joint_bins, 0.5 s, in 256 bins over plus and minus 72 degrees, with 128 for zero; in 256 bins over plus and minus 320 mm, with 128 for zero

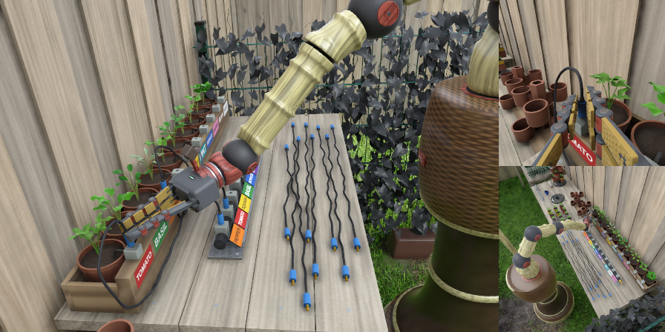R joints -21 49 62 27 139 44 26, 843 441 146, 65 74 -18, 75 -66 2, 12. Torso joints 313. Base. Camera 524 1026 579, 13 -88 -45, -99 -11 -7

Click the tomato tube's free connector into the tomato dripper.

128 128 128 128 128 129 128 0 128 128 128 128
